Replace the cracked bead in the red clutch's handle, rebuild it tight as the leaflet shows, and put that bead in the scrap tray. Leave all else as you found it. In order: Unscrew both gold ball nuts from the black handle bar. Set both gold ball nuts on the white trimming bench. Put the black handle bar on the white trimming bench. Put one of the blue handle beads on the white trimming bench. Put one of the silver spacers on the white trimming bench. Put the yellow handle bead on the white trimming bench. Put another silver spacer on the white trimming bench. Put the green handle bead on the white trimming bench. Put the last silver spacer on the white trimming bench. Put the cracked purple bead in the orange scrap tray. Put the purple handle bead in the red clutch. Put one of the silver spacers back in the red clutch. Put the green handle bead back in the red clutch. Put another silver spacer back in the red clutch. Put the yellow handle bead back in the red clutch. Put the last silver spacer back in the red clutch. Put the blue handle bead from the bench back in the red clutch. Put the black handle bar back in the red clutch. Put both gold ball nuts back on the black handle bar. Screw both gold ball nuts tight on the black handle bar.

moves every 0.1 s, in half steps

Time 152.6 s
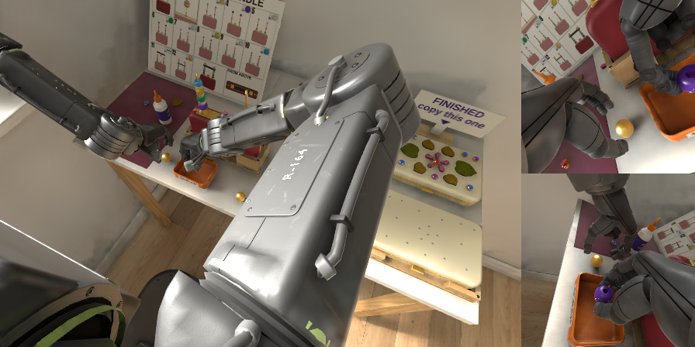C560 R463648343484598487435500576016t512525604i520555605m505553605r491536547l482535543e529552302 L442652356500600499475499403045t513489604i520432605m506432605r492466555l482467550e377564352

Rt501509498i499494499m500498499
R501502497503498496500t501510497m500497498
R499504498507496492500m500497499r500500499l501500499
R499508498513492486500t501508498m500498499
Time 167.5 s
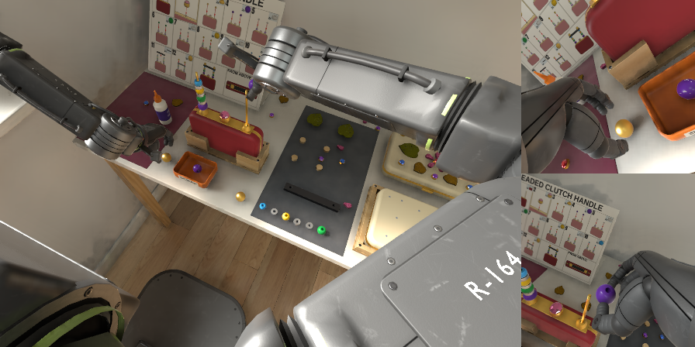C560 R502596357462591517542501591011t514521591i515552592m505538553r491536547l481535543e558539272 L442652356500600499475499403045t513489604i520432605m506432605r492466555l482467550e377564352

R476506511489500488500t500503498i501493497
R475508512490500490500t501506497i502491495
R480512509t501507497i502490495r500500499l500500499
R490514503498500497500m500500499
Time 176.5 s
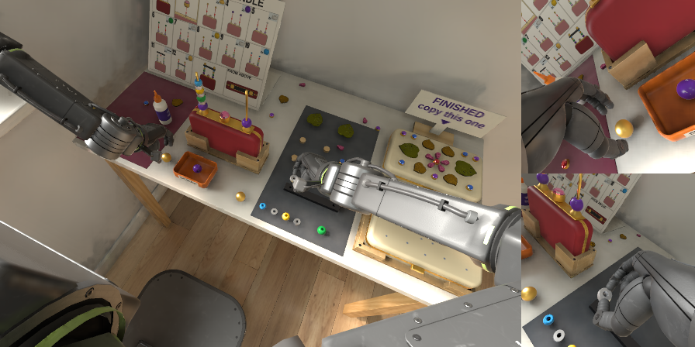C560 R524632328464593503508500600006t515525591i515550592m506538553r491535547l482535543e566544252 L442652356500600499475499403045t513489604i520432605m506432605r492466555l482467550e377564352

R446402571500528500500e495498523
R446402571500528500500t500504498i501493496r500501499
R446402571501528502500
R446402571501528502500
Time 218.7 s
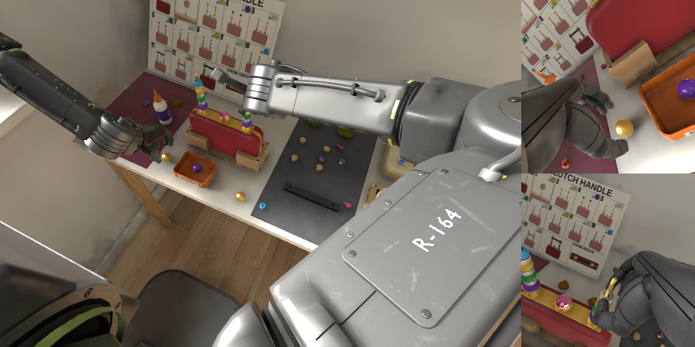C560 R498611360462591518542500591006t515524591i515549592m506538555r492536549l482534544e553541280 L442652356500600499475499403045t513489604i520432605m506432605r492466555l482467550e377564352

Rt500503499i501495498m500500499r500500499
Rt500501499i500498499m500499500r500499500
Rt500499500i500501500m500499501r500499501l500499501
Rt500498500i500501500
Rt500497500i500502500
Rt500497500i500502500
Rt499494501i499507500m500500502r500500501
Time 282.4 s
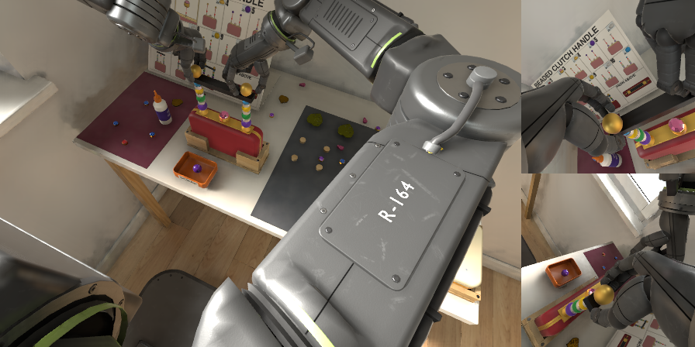C560 R498599359500600500400500502032t513517604i520562606m505562605r492533556l482532550e544546291 L470599371500600500478500403032t512483604i519437605m506438605r492466556l482467550e393527354

hold
R498498497500500500500
Ri500498500 Lm499502500
Rt500504500i500494500m500496500 L498500497t501496500i501504500m499506500
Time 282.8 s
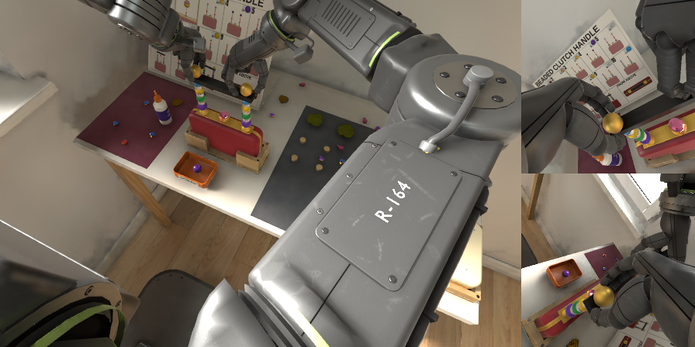C560 R497598359500600500400500501031t513517604i520560606m505562605r492533556l482532550e544546291 L470598371500600500478500402032t512483604i519438605m505439605r492466556l482467550e394527354

R499500498500502500500
Rt500504500i500494500m500496500 L496498497500502500500t500496500i500504500m500506500
R499498498500502500500t500504500m500496500 Lt500497500i500505500
R499498498500502500500i500498499m500496500 L499498498500504500500t500497500
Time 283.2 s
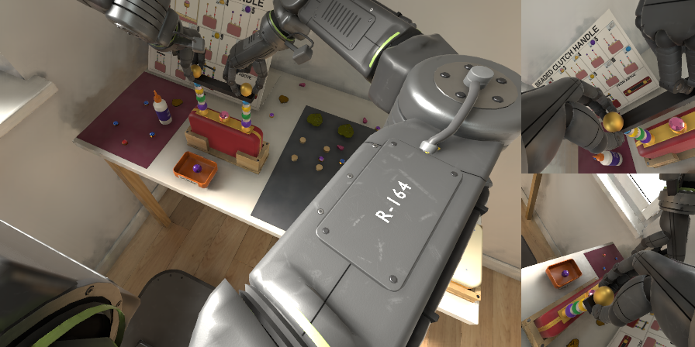C560 R497598359500600500400500502021t513522604i520555606m505556605r492533556l482532550e544546291 L470598371500600500477500403021t513478604i520443605m505445606r492466556l482467550e393527354

R499498498500504500500t500504500m500496500 L499500498t500497500i500504500
Rt500504499i499495499m500499499r500500499 L499500498500504500500t500499500i500501500m500502499
R498498497500504500500t501511497i499492498m500497498r500500498l500501498 L498500497500504500500t501492498i499504499m500505498r500500498l500500499
R499500498500536500500t501516495i498489497m500494497r500500497l500500498 L498500497500536500500t501486496i499507498m500508497l501500498e476498497
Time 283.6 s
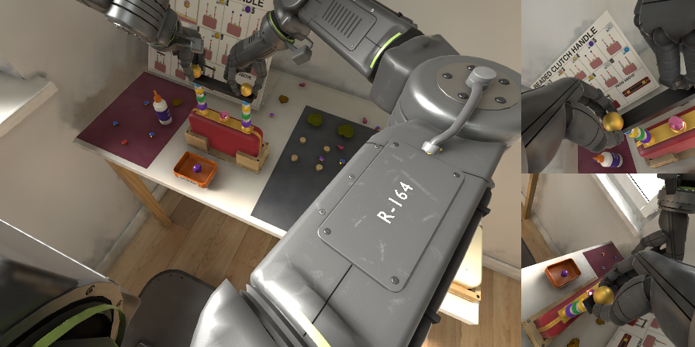C560 R497599359500600500400500505018t513524604i520554605m505554604r492533554l482533549e544546291 L470599371500600500474500403018t513476604i520445605m505447605r492466555l482467549e393527354

R499500498501582497500l501500498e539468458 L498500497500582500500t501485496i499508498m500508497r500500497
R500498496502616499500t502516495i498489497m500494498r500500498l501500498 L498498497500616500500t501491497i499505498m500505498l501500498
R497496495503626501500r500500498e529414454 L497498495500626500500t501490497i499506498m500505498r500500498l500500498
R498496497502620503500t503516495r500500498l500500498e498386476 L498498497499622498500t501488496i499508497m500507497r500500498l500500498
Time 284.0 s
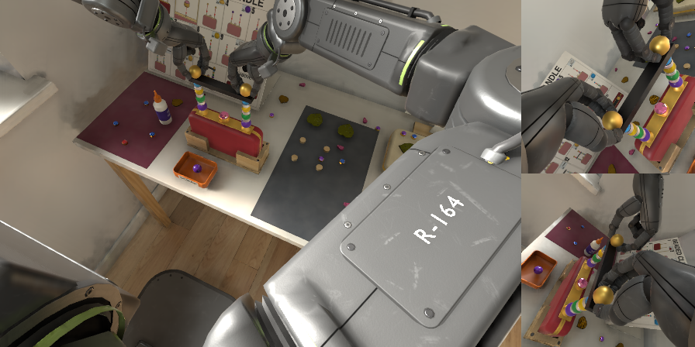C560 R497599359502600499423502564016t512524604i520553605m505552604r492533552l483533546e550538283 L469599371498600500422498438016t513474604i520444605m505447605r492467552l482467547e382526353

R499496498502608503500m500496499r500500498l500500498 L500498500501610497500t500488496i499510497m500509496r500500498l500500498
R498498497502598503500e463410507 L501498502500598496500r500500498e478540505
R495498496501594502500m500497499r500500498l500501498e481474511 L498498501500594496500i499509498m499508497r500500498l500499498
R496498497500606500500 L499498498499606498500t501487496r500499498
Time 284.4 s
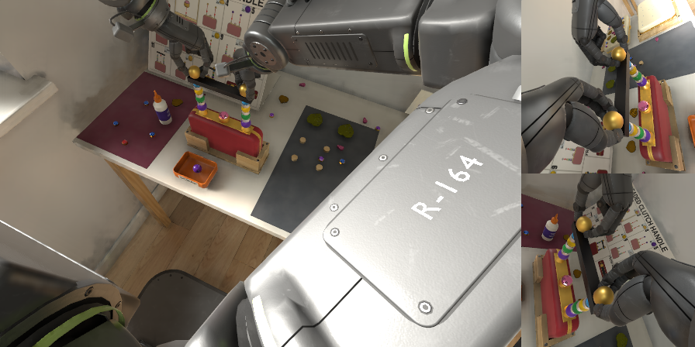C560 R497599358500600499472501596016t511524604i520553605m505553604r492533549l482534544e546522283 L469599371499600501400499493016t514475604i520444605m505448605r492467550l482466545e378531353

R498498501503620501500t503515496i498491497m500497499r500501498 L499498498499620498500
R499498503502634499500t504514496l500501499 L499498498497634499500
R497498502502636499500e428498565 L499498498496636497500t499487496r500499499l500499499e591556516
R496498500502602499500t504514496m500498499r499501499 L498498497496602497500
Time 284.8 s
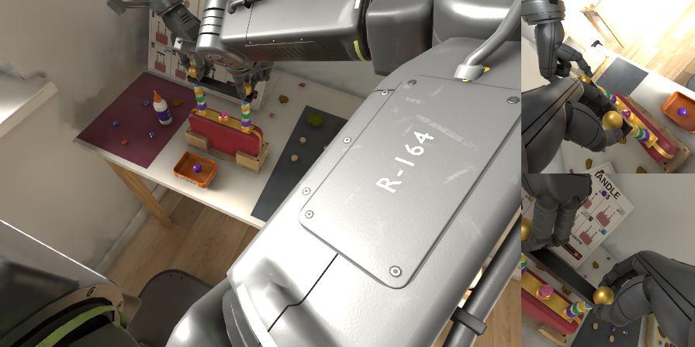C560 R497599359499600499546501589017t512523604i520553605m505553604r492534548l482535543e540523290 L470599372499600501423499564016t513474604i520444605m504447605r492465548l482465544e386544356

R496498497503558496500t504514496 L497498495498556497500
R496498497501522497500i499492498 L497498495
Rt505515495i499491497m500497499r500501500 Lr500499499
Rt505516495
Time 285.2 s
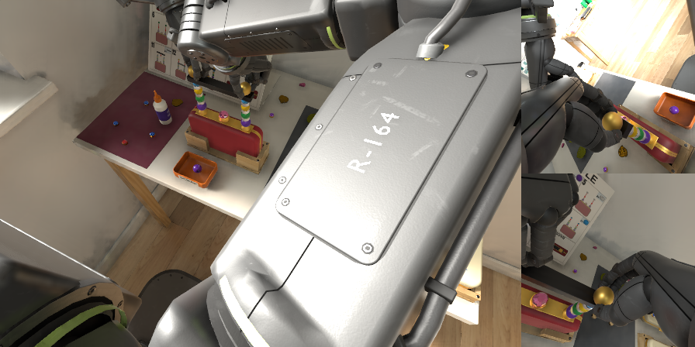C560 R497598359500600501559500580017t512523604i520553605m505553604r492535547l482535543e535522294 L470599372501600500434500575016t512475604i520445605m504448605r492465547l482465543e391545356

hold
Rt503509498i499495499m500498500 Lt501492498i499504499m500504499
Rt500501500i500499500m500499500 Lt500499500i500501500m500501500
R499500498498476501500t500499500i500501500m500501500 L498498497501476502500t500501500i500499500m500499500
R499500498497430499500t500499500i500502500m500502500e542504468 L498498497501430502500t500501500i500498500m500498500
R501500497499388498500t501499500i500503500m500503500 L496500497501388502500t500502500i500498500m500498500
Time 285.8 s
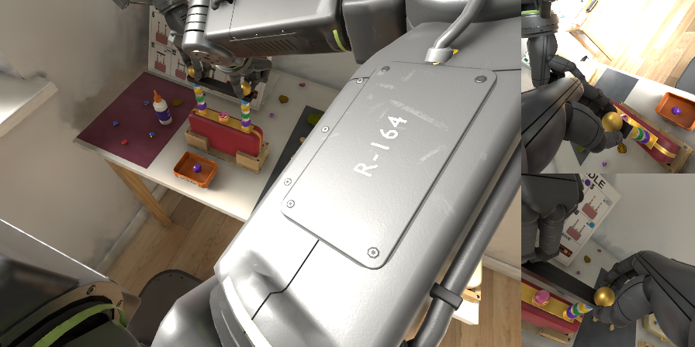C560 R497599359500600499547501588020t511521604i521555606m505554604r492535547l482535543e538523292 L470599372499600501424499565020t511477604i520443605m504445605r492464547l482465543e388544356

R500498496500366500500t500498500i500503500m500503500e560502444 L498498497500364500500t500502500i500497500m500498500e422440484
R502500495500366500500t501495500i500507500m500506500r500499502l500499502 L500498496501364497500t501505500i500494500m500494499r500502502l500500501e453408481
R503498498501378502500m500507500r500497503l500499504 L500498496500376496500i500494500m501494499r500502505l500500503
R504496503504392503500m500504500r500499505e532542480 L498498497500390496500t501504500i500495500m501495499r500500504l500501503e505418484
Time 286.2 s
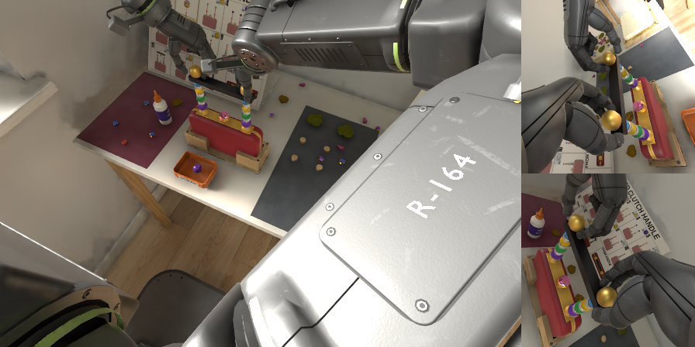C560 R497599358501600498481502598028t512518604i520559606m505559605r492535549l482534544e546522284 L469599372497600501400497502027t512480604i520440605m504440605r492465548l482465544e379531353

R503498505502396503500i499502500 L499498494500396496500i500496500m501499500r500500503l501502505
R502498503502392503500r500500502l500500501 L502498495501392497500l501502503
R502498499499382503500m500499501r500500502l500500501 L504498495503384498500r500500502
R501498497499370503500l500500501e476594543 L503498498503372498500r500500502l500500502
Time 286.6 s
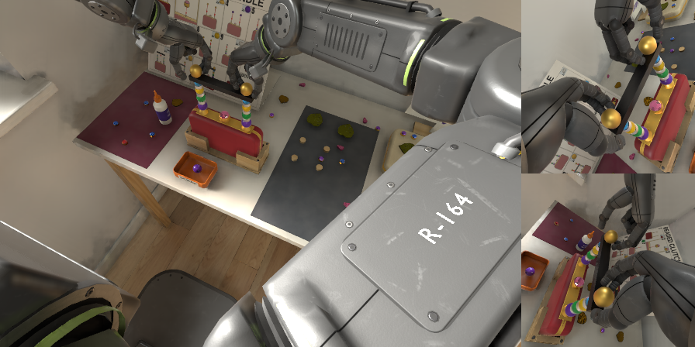C560 R498599359502600499421502561033t512516604i519562606m505562605r492533553l482534547e551537283 L469599371498600499424498435034t512483604i520435605m505438605r492466553l482467548e382525352

R498498497500366504500r500500502l500500501 L503496498503368498500i500502500
R495498496498398505500l500500501 L501496497503400498500i500503500r500500502
R495498496500444504500l500500501 L500496496503444501500e549496502
R495498496r500500501l501499502
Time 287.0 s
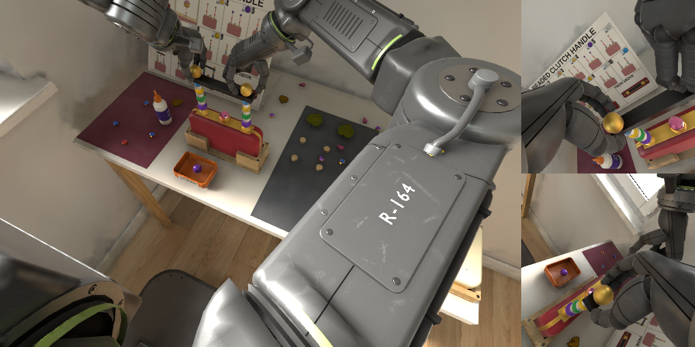C560 R498599359500600500400500503033t512516604i519562606m505562606r492533555l482534548e544546291 L470599372500600500476500403032t512483604i520437605m505438605r492466555l482467550e393525354

hold
hold
L499500498500500500500
hold
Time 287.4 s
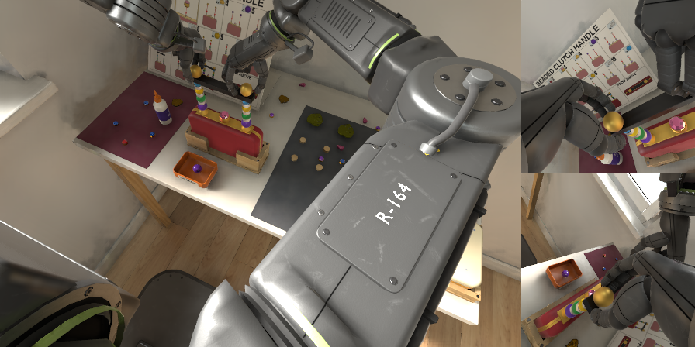C560 R497598359500600500400500501033t512516604i519562606m505562606r492533556l482533550e544547291 L470599371499600500478500402032t512483604i520438605m505438605r492466555l482467550e395525353

Rt500505500i501495500m500494500 Lt500496500i500504500m500504500
L501498497500502500500
R500498496500502500500i500494500m500494500 Li500504500m500504500
Rt500504501i500495500m500496500 L501498497500504500500t500497500i500504500m500504500
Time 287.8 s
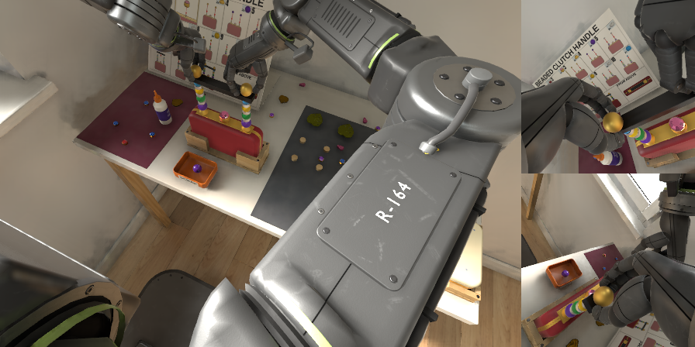C560 R497599359500600500400500501023t512521604i520557606m505556606r492533556l482533550e544547291 L470599371500600500478500403025t513480604i520442605m505442605r492466555l482467550e394525353

R499500498500504500500t500503501 Lt500497500i500504500m500504500
R499500498t501500500i500498500 Li500504500
Rt501506498i499496499m500496498r500501499l500500499 L499500498500502500500t500497500i500501500
R501500497500502500500t501511496i499494498m500494497r500500497l500500498 L498500497500504500500t500495499i499502499l500500499
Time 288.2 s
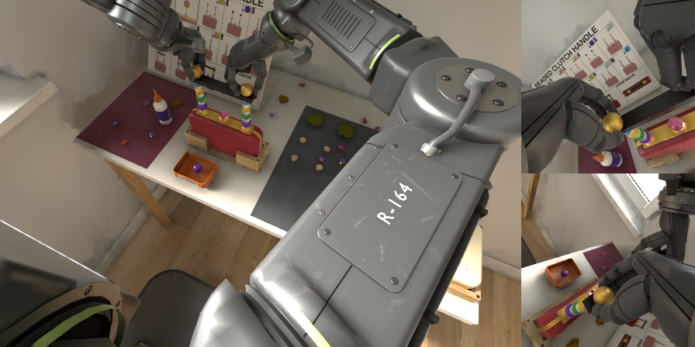C560 R497599359500600500400500503019t513522605i520555606m505554606r492534555l482533550e544547291 L470599371500600500476500403020t513478604i520445605m505445605r492466555l482467550e394525353

R501498497499524498500e513490490 L498500497500526500500t501489497i499505498m500504498r500500498l500500498
R501498497499570498500t501512497i499493498m500494498l501500498 L499500498500568500500t501484495i499508498m500507497
R499498498500608500500t501514496i499491497m500493497r500500498l501500498e544450448 L499498498499606498500r500500498l501500498e428504494
R498498497503624501500t502515495m500492497r500500498 L498498497499624498500t501487496i499509498r499500498l501500498
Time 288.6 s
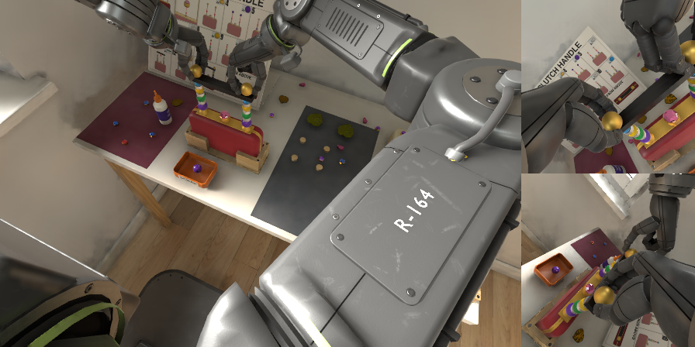C560 R498599359502600499406502535017t512524604i520554605m505553605r492533552l483533547e548543286 L470599371499600499447499415017t513475604i520445605m505446604r492466553l482467548e387525353

R497496495504624503500t502516495i498491498m500491497r500500498l500500498e508390468 L495498496499624498500t501486496m499507498r499500498
R498496497502612503500t503517495m500492497r500500498l500500498 L497498499501614497500i498510497r500500498l500500498
R498496497502600503500e463394504 L500498500500602496500r500500498l500500498e475534505
R498498497499594503500t502514496i499494498m499496498r500500498l500501498e477452508 L501498502500596496500i499512497m500505499r500500498
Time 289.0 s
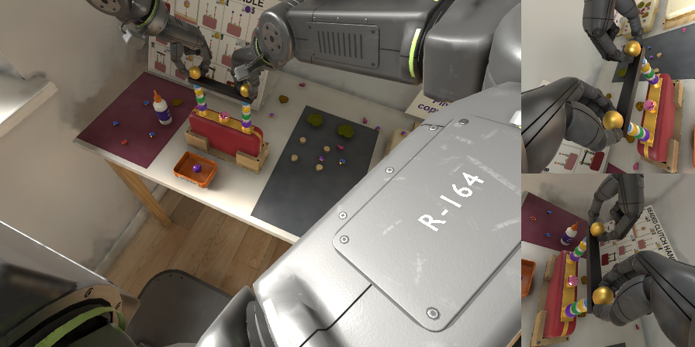C560 R498599359501600499450501586016t512523604i520553605m506551605r492533550l482533545e548524283 L470599371498600500405498469016t513474604i519444605m504448604r492466551l482467546e380526352

R496498497500604500500t501511497i499496498m499497499r500501498e488502516 L501498502501604497500
R497498499502620499500t501508498i500497499m500498500 L500498500501620497500i499511497r500499498l500499498
R498498501503636498500t502508498l500501499 L499500498499634498500
R498496501504642500500t503511497i499495499m500495498r499501499e428496565 L499500498496640497500e589564517
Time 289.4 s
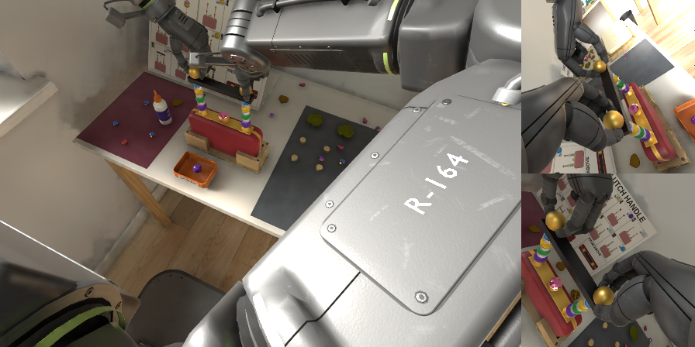C560 R498599358500600498514502599017t511523604i521554605m505552606r492534548l482534543e544524287 L470599372499600501406498534015t514474604i520444606m505448605r492465549l482466544e382540355

R496496500503612498500 L498498497496612497500t499487496r500499499l500499499
R497498499502566499500t503510498m500496498l500501500 L498498497498566497500
R496498497i499496499r500501499 L497498495500526500500
Rt504510498 L499498494t501488496i499510497m501504498r500499499
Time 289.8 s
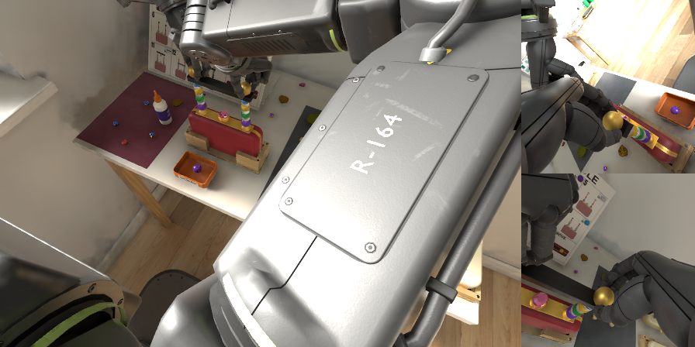C560 R497599359499600501559500581017t511522604i520553605m505552605r491535547l482535543e536523293 L470599372501600500434501575015t512475604i520445605m504448605r492464548l482465543e392545356

R498498497499502498500t504510498r500501499 Lt501489497i499509497
Rm499497499 Lm500503498
Rr500501500
Rt504509498i500497499 Lt502489497i499507498
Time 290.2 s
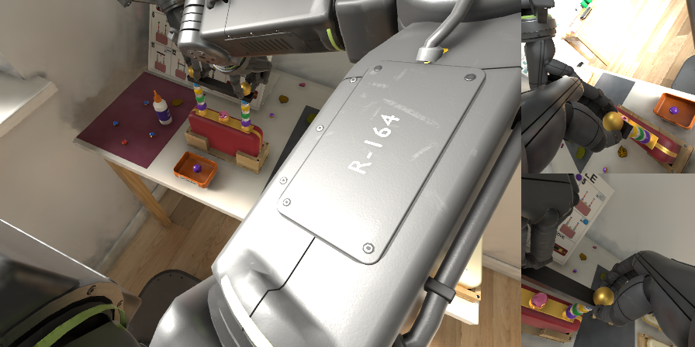C560 R497599359500600500560500580017t511522604i520553605m505552605r492536547l482535543e536523294 L470599372500600500434500575016t511475604i520446605m505448604r492464547l482465543e392545356

R498500497t502504499i500499499m500499499 Lt501495499i499503499m500501500
R498500497500496500500t500499500i499500500m501500500r500499500 L498498497500496500500t500501500i500499500m501500500
R499500498500464500500i500501500m501501500e521498484 L498498497500464500500t500501500m501499500
R499500498498416501500t500498500i500502500m500502500 L496500497501416502500t500502500i500499500m500498500
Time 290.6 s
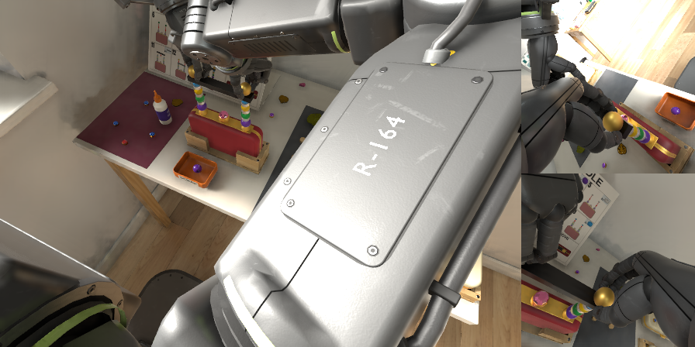C560 R497599359500600500550500586020t511521604i520554605m506553605r492535547l482535543e537523293 L470599372500600500426500567019t511477604i521444605m505446605r492464547l482465543e391544356

R500498496500382500500t500498500i500502500m500503500e561502445 L496498497503380501500t500502500i500498500m500498500
R501498493500366500500t500496500i500504500m500504500 L498498497502366499500t500504500i500496500m500497500e431436483
R502498495500370500500t501496500i500506500m500508499r500500503l500499503 L500498496500372496500t501505500i499494500m500494500r500502502l500501503
R503498501501382502500i500505500m500508499r500499503 L500498496500384496500i499494500m500494500r500501503
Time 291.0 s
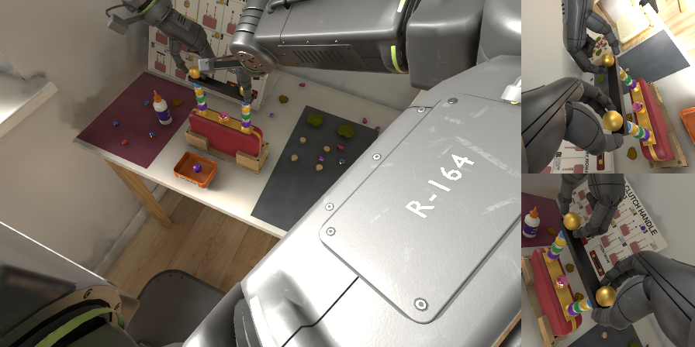C560 R497599358501600498486502599029t511518604i520560605m505559605r492535548l482535544e545523284 L470599372498600501400498507027t511480604i520441605m505441605r492464547l482465543e379535354

R502496503504394503500t501499500i500503500m500504500r500499506l500499503e533550482 L500498496500396496500t502503500i499495500m500496500r500502506l500502505e510422485
R502496503504396503500l501498503 L499500494499398498500i500496500m500499500l500500503
R502498499502390503500r500500504l501498503 L502498495499390498500m500501500r500500502l500500502
R501498497501380502500i501499500m500499500 L503496496502380499500i500501500r500500502l501500501
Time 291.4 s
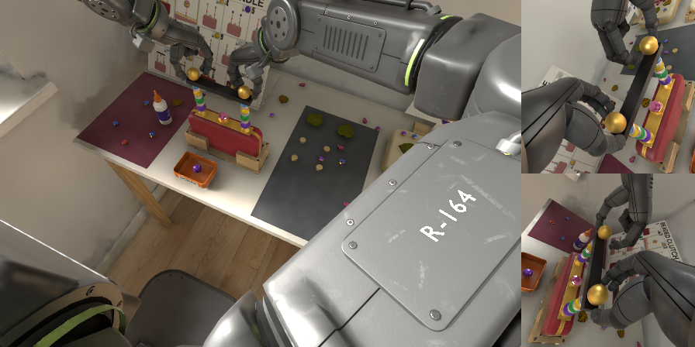C560 R498599359502600499424502565034t512517604i520563605m505563605r492534554l482532548e550534282 L469599371499600498421498439034t513483604i520435605m505438605r492466553l482466548e381525352

R501498497499368503500r500500502e469588547 L503496498503368498500i500503500l501501502e574498509
R496500497500370504500l500500501 L502496499503370498500
R495500496500406504500i501498500 L502496499504408500500t502496500r500500501
R496500493 L503496498503452501500t503492500r500500501
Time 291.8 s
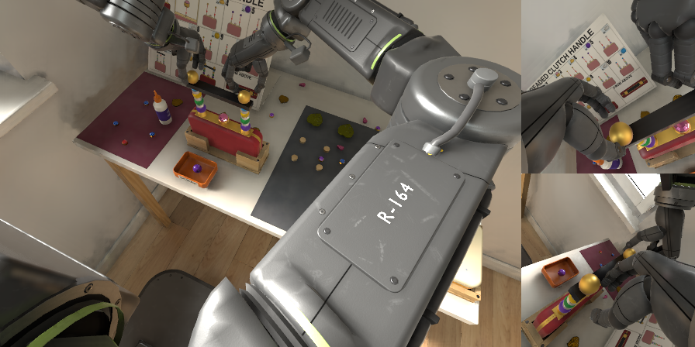C560 R497599359499600500400499504032t512517604i519561605m505562605r492534556l482532550e545546291 L469599371501600499474500403037t510488604i520438605m505438605r492466555l482467550e392524353

Lt506489500
Ri500501500 L502498495t502496500
Lt501500500
Lt499502500
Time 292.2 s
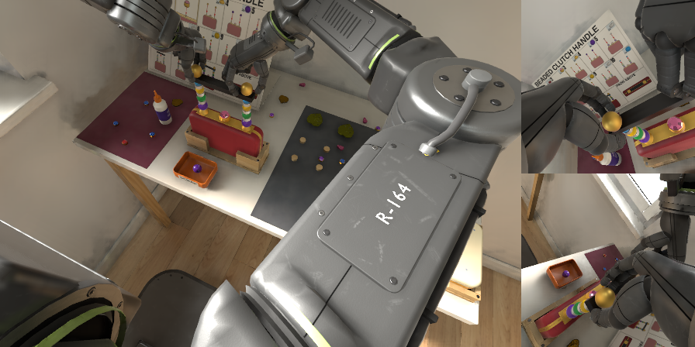C560 R498599359500600500400500501033t512517604i520562605m505562605r492534556l482532550e544547291 L470599371500600500478500402031t513482604i520438605m505438605r492466555l482467550e395524353

hold
hold
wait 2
Rt500503500i500496500m500497500 L497498499t500497500i500503500m500503500
R499498498500502500500t500505500i500495500m500495500 Lt500496500i500504500m500505500
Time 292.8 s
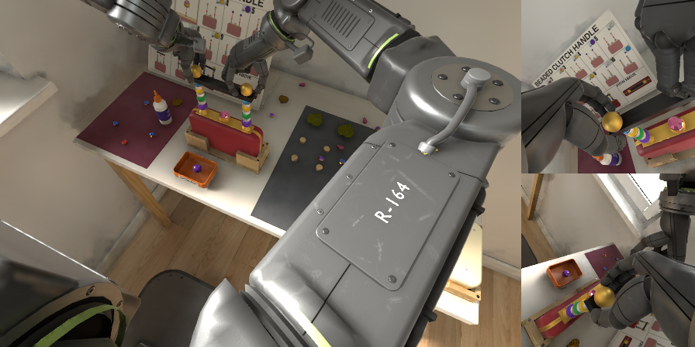C560 R497599359500600500400500501032t512517604i520561605m505562605r492534556l482532550e544547292 L470599371500600500478500403031t512483604i520439605m505439605r492466555l482467550e394524353

Ri500495500 L497498499500502500500t500496500i500504500
Rt500504500i500495500m500495500 Lt500496500i500504500m500505500
R501498497502502499500t500504500m500496500 L499498498500504500500t500497500i500504500m500504500
R500498496502504499500t500502500i500499500m500499500 Lt500497500i500504500
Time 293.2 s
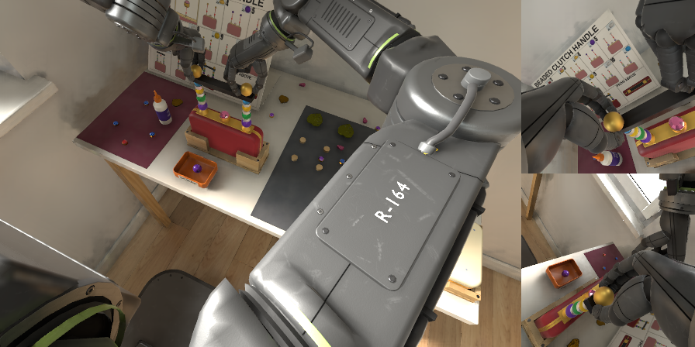C560 R497599359500600500400500502021t512522604i520555606m505555605r492534556l482532550e544547291 L470599371500600500477499403021t513478604i520443605m505445605r492466555l482467550e394524353

Rt501505499i500497499m500498499r500500499 Lt500501500i500501500m500501500
R499498498500512500500t501510497i499494498m500496498r500500497l500500498 L500500496502510499500t501494499i499503499m500502499r500500499
R499500498500550500500t501511497i499493498m500495498l501500498e523482476 L501500497500550500500t501487496i499506498m500505497r500500497l500500498e465500499
R499498498500594500500t501512497i499492498m500494498 L498500497500594500500t502483495i499508498m500507497
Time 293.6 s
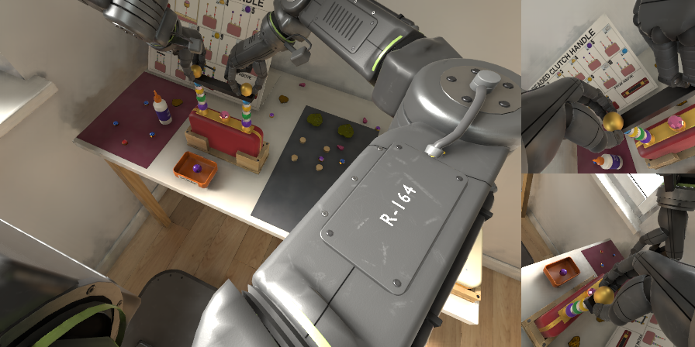C560 R498599359501600500401501512018t513524604i520554605m505554604r492534553l482532548e545546290 L470599371500600500468500405018t513476604i520444605m505447604r492466554l482467549e392524353

R500498496500620500500r500500498l501501498 L496498497500620500500t501486496l501500498e427500492
R497496495501626502500t502514496i498491498m500494498r500500498l500500498e520406462 L495498496500626500500t501485496i499510498m500507498r500500498l501500498
R496496497504616503500t502515495i498491497r500500498l500500498e489378481 L499498498499618498500t501486496i499511497r500500498
R498498497502606503500t502517495i498491497r500500498l500500498e466380501 L500498500500608496500t500487496m499508497r500500498l500500498e470526500
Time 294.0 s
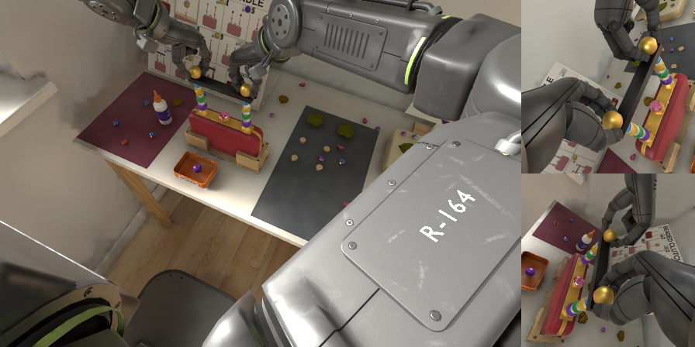C560 R497599359502600499433502574017t513524604i520553605m506553604r492534551l483533546e550531283 L469599371498600499414498449017t514474604i520442606m505447605r492466551l483467547e382523352

R498498497501598502500r500500498e472430507 L500498500500600496500i499513496r500500498l500500498
R496498497501602502500r500500498l500501498e486492512 L499498498500602496500i500512497m500506498r500500498
R498498501503614501500 L501498497499614498500t500486495i500511497r499500498l500499498
R502496503504628500500t503517495i499494498m499497499r500501498 L502498495497628499500t501489496i500512497m500501500r499499498
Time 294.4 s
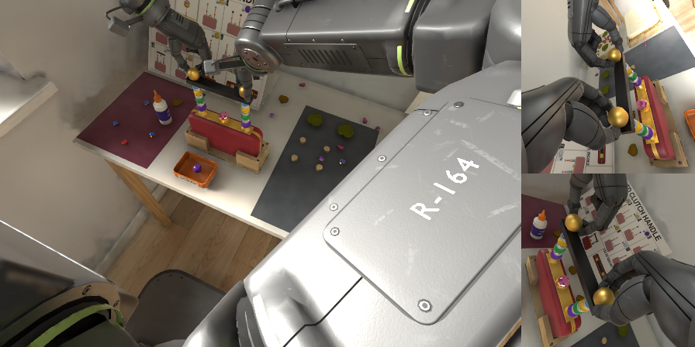C560 R497599358500600498487502599017t512522605i520552605m506551604r492534549l482534544e547524284 L469599373499600502400499508007t512469602i519443606m505454602r492466549l482467544e379535354

R500496504503638498500e438502562 L502500492497638499500t502495499i500510498m500500501
R500496504503626498500t502517495i499496499m499500500l500501499e428490563 L499500489495628498500t501502501i501508498m500499501l500499499
R497496504503584496500i499498500m500499500r499501499 L495500487495586498500t500505502i501505499m500498501r500499499
Rt505518495 Lt501505502m500498501r500499500l500499500
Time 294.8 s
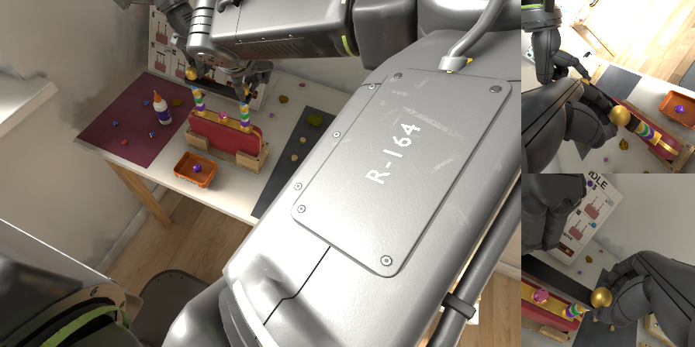C560 R498599358499600500555501584016t510521604i520551604m505550603r492535547l482534543e537523293 L471599372500600501430500571003t511466602i519447605m505453603r491465548l482466543e391544356

Rl500501500 Lt502504502r500499501l500500501
Rt506516496r500501500 L493500495t503504501i501503499m500498501r500500502l500501502
Rt506514496i500497499 Lt504503501r500500503l501501503
Rt505513497 Lt505502501r500501503
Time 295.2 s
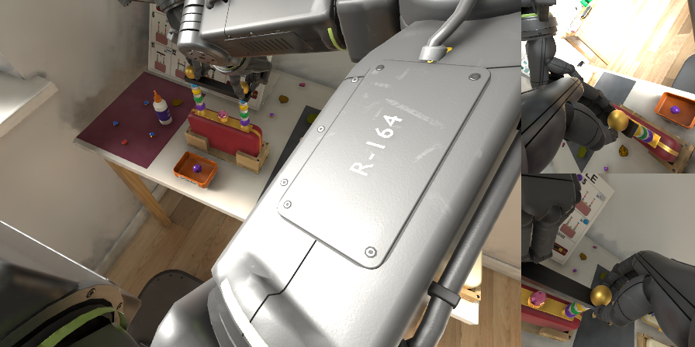C560 R497598358500600500559500581015t510523604i519552605m505551604r491536547l482535543e536523294 L470598372501600500434500575010t508471603i520446605m505451604r492465549l482466545e392545356

Li500502500r500501503l500500502
Rt503507498i500498499m500499499 Lt505501501m500499501r500500502l500500501
R498502501500500500500t501501500i500499500m500499500 Lt504504501i500499500m500495501r500500502l500500501
R498502501500482500500t500499500i500501500m500501500 L494500497500480500500t504508501i500494500m500490501l500500501
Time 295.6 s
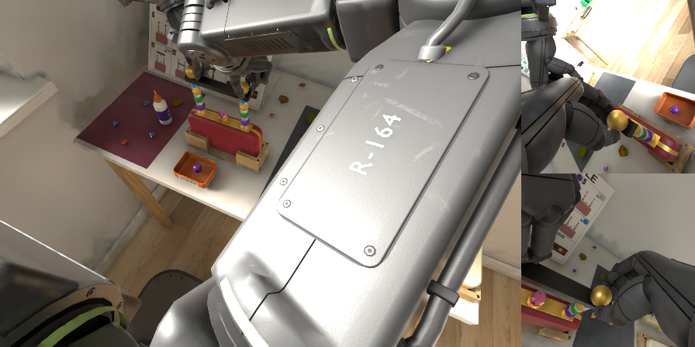C560 R497598358500600500559500581016t510522604i520553605m505551604r492536547l482535543e536523294 L470598372500600500434500575015t510475604i520446606m505449605r492466553l482466547e392545356

R498502501498436501500t500499500i500502500m500502500e511508491 L495500496500436500500t503508500i500493499m500489500r500501503l500500501e450482496
R497500499497394499500t501498500i500502500m500503500 L496500497501394502500t501507500i500493500m500491500r500500502l500500501
R500496496500370500500t501498500i499502500m500503500 L497500495500370500500t500504500i500495500m500494500l500500501
R502496492501368502500t502495500i500507500m500507500r500499502l500499502 L499498494499366498500t500501500i500497500r500500501l500500501e451420481
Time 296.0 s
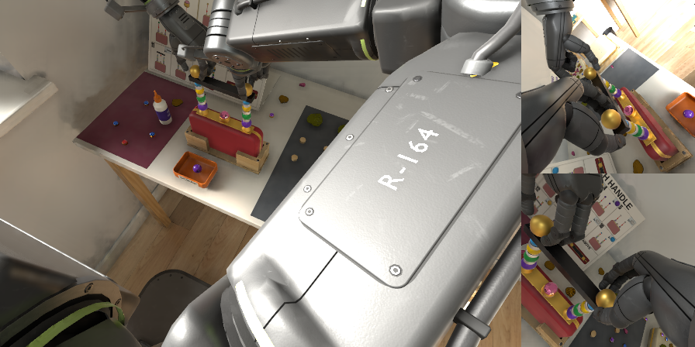C560 R497599359501600498513502599022t510520604i520555605m505555604r492536547l482535543e543522287 L469599372498600501406498534032t512483605i520438605m505438605r492466555l482466548e381540355

R504498495501378502500m500508500r500498503 L501498493500378496500m500499500
R504498503502390503500t502498500m500508500r500497504l501498504e533538477 L502498495498392497500i500498500m500501500e501422486
R503498505502398503500i500503500m500503501r500499505l500499502 L499498494499398498500e512460493
R502498503502394503500m500500501l501498503 L500498496499394498500i500500501l501501501
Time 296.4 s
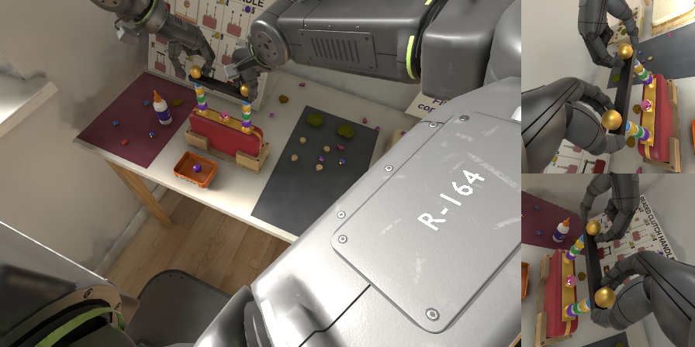C560 R497599359501600499447502585033t512517604i520561605m505564605r492533552l482533546e549527282 L469599371499600499406498466033t512483604i520436605m505438605r492466556l482466549e379527352

R500498500501384502500r500501503 L502498499502384499500i500501500
R501498497499374503500r500500502l501499502 L503498501503372498500i500501500
R498498497499364503500e452576561 L504496500503364498500i500501500e588500511
R497498495500390504500i500499500r500500501l500500501 L502496499504390500500i500501500
